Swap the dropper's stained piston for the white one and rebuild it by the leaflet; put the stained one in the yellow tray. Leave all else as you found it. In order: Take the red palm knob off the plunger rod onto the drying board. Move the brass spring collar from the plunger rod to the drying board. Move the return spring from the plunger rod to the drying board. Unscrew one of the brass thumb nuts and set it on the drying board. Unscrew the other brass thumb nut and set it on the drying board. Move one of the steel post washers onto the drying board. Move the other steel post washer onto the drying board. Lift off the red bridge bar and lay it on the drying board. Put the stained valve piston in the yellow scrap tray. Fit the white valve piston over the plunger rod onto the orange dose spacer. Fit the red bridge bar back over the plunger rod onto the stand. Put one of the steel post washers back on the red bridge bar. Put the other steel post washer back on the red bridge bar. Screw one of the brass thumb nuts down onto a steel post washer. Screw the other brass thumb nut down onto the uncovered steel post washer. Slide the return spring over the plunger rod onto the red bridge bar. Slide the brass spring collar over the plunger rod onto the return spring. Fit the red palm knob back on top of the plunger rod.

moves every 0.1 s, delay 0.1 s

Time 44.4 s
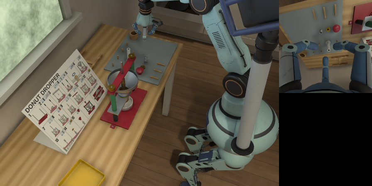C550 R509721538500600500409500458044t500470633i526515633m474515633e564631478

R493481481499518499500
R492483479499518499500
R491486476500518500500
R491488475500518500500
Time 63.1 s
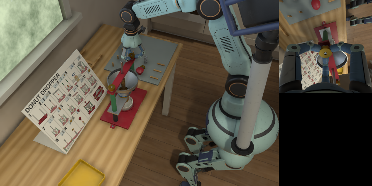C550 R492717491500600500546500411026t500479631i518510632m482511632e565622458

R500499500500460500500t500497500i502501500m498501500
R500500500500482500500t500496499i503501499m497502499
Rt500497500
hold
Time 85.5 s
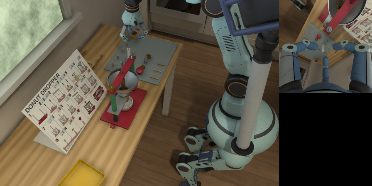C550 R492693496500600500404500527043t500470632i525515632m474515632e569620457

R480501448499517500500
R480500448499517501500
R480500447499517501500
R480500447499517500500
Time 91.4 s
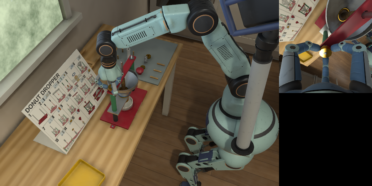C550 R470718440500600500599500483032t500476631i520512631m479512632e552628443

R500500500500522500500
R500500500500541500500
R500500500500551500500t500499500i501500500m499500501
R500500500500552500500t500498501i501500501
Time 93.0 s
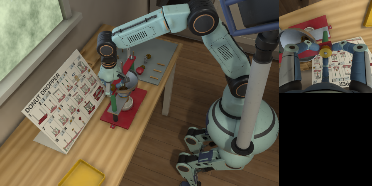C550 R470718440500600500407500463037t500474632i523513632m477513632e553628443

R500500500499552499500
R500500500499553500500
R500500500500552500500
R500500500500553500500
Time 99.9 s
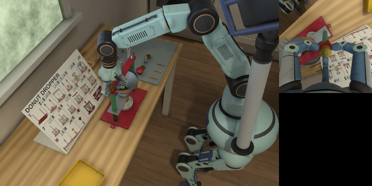C550 R470718440499600500400499502037t500473633i523513632m477513633e553628443

R500500500500551500500
R500500500500552500500
R500500500500553500500
R500500500499552500500
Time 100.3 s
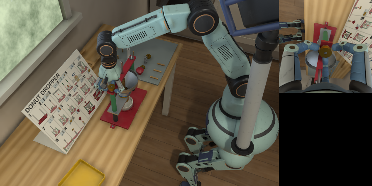C550 R470718440500600500431500573037t500473633i523513632m477513633e553628443

R500500500499553500500
R500500500500552500500
R500500500500552499500
R500500500500553499500
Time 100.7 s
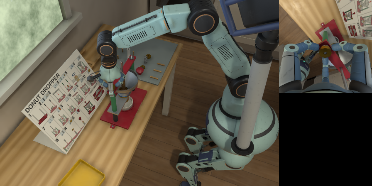C550 R470718440500600500503500600037t500473633i523513632m477513633e553628443

R500500500500552500500t500506500i496497500m504498500
R500500500500552500500
R500500500500541500500m504498500
R500500500500520500500t500498500i496498500m504497500
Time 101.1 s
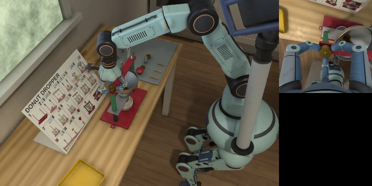C550 R470718440500600500573500568031t500477633i520512632m480512633e553628443

Rt500500499i498499499m502498499
Rt500504497i494497496m506496496
Rt500508495i490495493m509494493
Rm510494493
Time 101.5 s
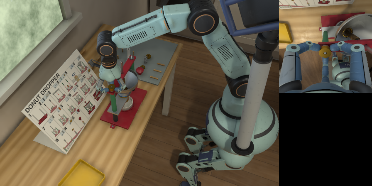C550 R470718440500600500584500554028t500477633i519510632m481511633e553628443

R500499500500496500500
R500499500500478500500t500506497i491495495
R500499500500459500500
R500499500500449500500
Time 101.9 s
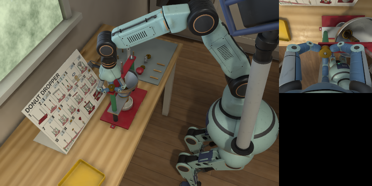C550 R470718440500600500576500566026t500478631i518511631m481510632e553628443

R500499500500448501500i492494495
R500499500500448501500
R500499500500447500500
R500499500500447500500
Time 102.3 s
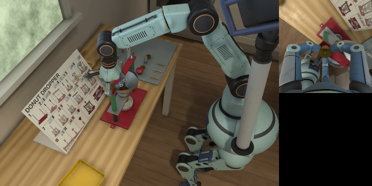C550 R470718440500600500518500598026t500478632i518510631m481510632e553628443

R500499500500448501500
R500499500500449501500
R500499500501447500500
R501499500501448500500
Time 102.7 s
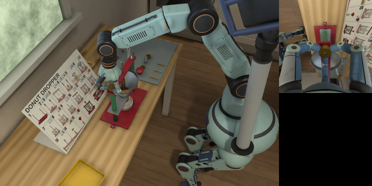C550 R470718440499600500435500576026t500478632i518510632m481510632e553628443

R501499500500447500500
R500499501500448500500
R500499501500447501500
R501499501500447501500
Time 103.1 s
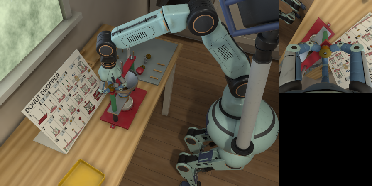C550 R470718440500600500400500507026t500478632i518510632m482510632e553628443

R500499501500447500500
R500499501500448500500
R500499501500448501500
R500499501500447501500
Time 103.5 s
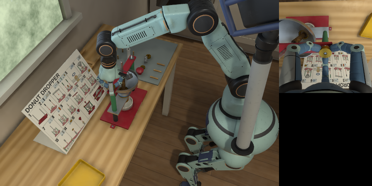C550 R470718440500600500419500441026t500478632i518510632m482510632e553628443

R500499501500447500500
R500499501501448500500i491493494
R500499501500448501500
R500499501500448501500
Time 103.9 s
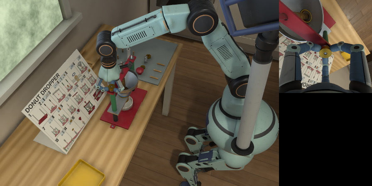C550 R470718440500600500495500400026t500479632i518510632m482510632e553628443

R500499501500448501500
R500499501500447501500
R499499501500448500500t500504498i493495496m507496496
R499499501501447500500t500501500i498498499m503499499
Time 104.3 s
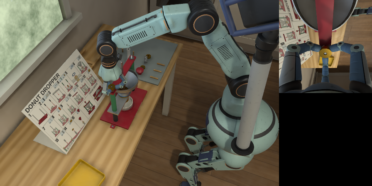C550 R470717440500600500567500426026t500478632i518510632m482510632e553628443

R499499500500450501500t500499500i501500500m499500500
R500499500500469501500t500497500i503501500m498501500
R500500500500489500500t500496499i503501499m497502499
hold
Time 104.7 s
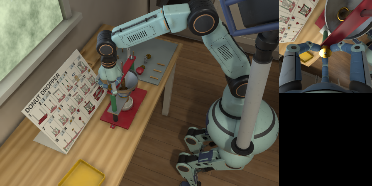C550 R470717440500600500598500483030t500477632i519511632m480511633e553628443

Ri502501500
Rt500499501i502501501
Rm499501501
Ri501501501
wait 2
R500501500500522500500
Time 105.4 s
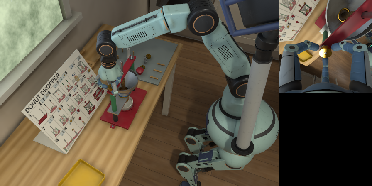C550 R470717440500600500599500484037t500473632i523513633m477513632e553628443

R500501500500544500500
R500500500500552500500
R500499500500552500500
R500500500499551499500
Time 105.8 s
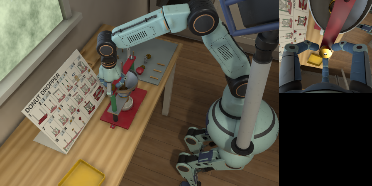C550 R470718440500600500583500444037t500473632i523513633m477513633e553628443

R500500500499552499500
R500500500500552500500
R500500500500552500500
R500500500500553499500
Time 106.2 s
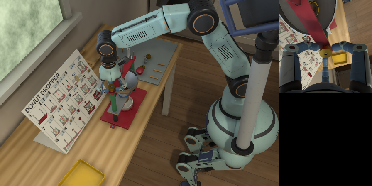C550 R470717440500600500510500401037t500473632i523513633m477513633e553628443

R500500500500552499500
R500500500500553500500
R500500500499552500500
R500500500499551500500
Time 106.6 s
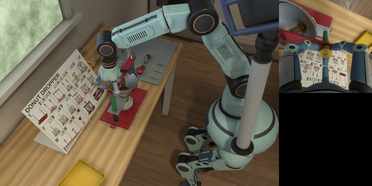C550 R470717440500600500444500417037t500473632i523513633m477513633e553628443

R500500500500552499500
R500500500500552499500
R500500500500553500500
R500500500500552500500
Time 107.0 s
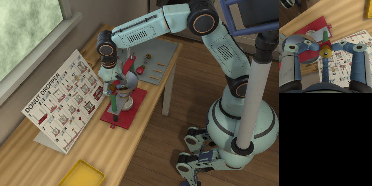C550 R470717440500600500402500481037t500473632i523513633m477513633e553628443

R500500500499552500500
R500500500499552500500
R500500500500552499500
R500500500500553499500
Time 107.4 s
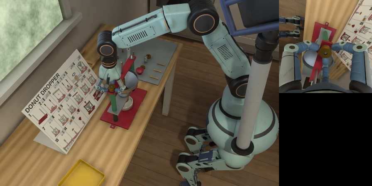C550 R470717440499600500423500564037t500473632i523513633m477513633e553628443

R500500500500553500500
R500500500500552500500
R500500500500551500500
R500500500500553500500
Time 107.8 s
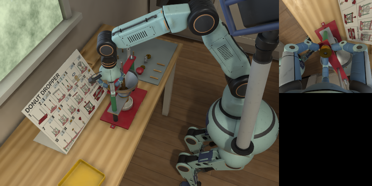C550 R470717440500600500492500600037t500473632i523513633m477513633e553628443

R500500500500553500500t500506500i496498500m504498500
R500500500500552500500
R500500500499548500500i496497500m504498500
R500500500499530500500t500498500i496497500m504497500
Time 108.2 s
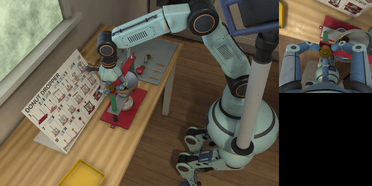C550 R470717440500600500557500582033t500476632i521512633m479512633e553628443

R500500501500511499500t500499499i498499499m502499499
Rt500503497i494497496m505496496
R500500500500500500500t500508496i490496494m509495494
R500500500500497500500t500506498i493497496m507496496
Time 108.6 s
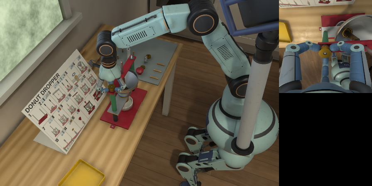C550 R470717441500600500583500556029t500477632i519510633m481511633e553628443

R500499500500478500500
R500499500500458501500t500504498
R500499500500449501500m508496496
R500499500500448500500t500505497i493496495m509495495
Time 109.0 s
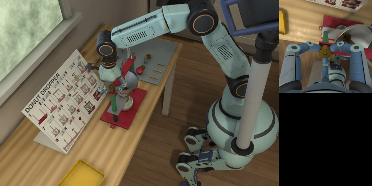C550 R470718440500600500561500579027t500478632i518510632m481510632e553628443

R500499500500448500500t500506497i491495495m510495494
R501499500500447501500i491495494
R501499500500447501500
R501499500500447501500m510495494
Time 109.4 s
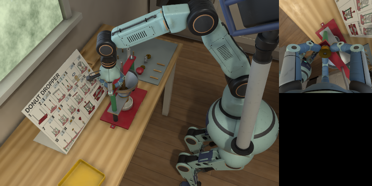C550 R470718440500600500487500599026t500478632i518510632m481510632e553628443

R501499500500448500500
R501499500501448500500
R501499500501448501500
R501499500500448501500
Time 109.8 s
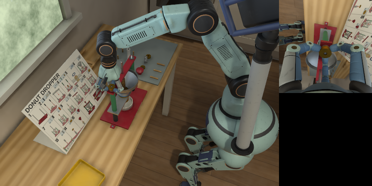C550 R470718440500600500427500568026t500478632i518510632m482510632e553628443

R501499500500447500500
R501499501500448500500i491493494
R500499501500448500500
R500499501500448501500
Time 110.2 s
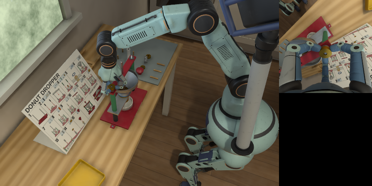C550 R470717440500600500401500486026t500479632i518511632m482510632e553628443

R501499500500447501500
R501499501500448501500
R500499501500449500500
R500499501501448500500
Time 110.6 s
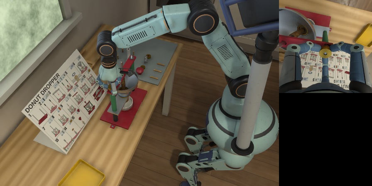C550 R470717440500600499440499420026t500479632i518510632m482510632e553628443

R500499501501447501500
R500499501500448501500
R500499501500448500500
R500499501500447500500
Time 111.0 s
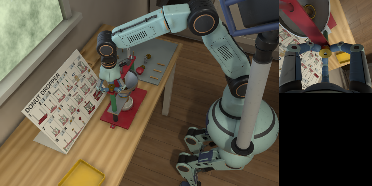C550 R470717440500600500514500401026t500479632i518510632m482510632e553628443

R500499501500449501500
R500499501500448501500t500504498i493495495m508496495
R500499501500447500500t500501500i498498499m503499499
R500499500500451500500t500499500i501501500m499501500
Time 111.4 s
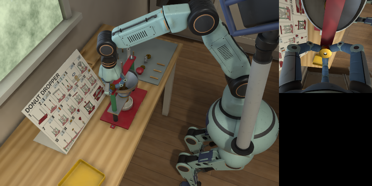C550 R470717440500600500580500440026t500478632i518510632m481510632e553628443

R500499500500470501500t500497500i503502500m498502500
Rt500496500i504502500m497502500
R500500500i503501500
Rm498501500
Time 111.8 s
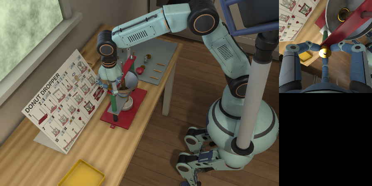C550 R470717440500600500599500483032t500476632i520512632m479511633e553628443

R500500500500504499500
R500500500500522499500i501501500m499501500
R500500500500541500500
R500500500500550500500
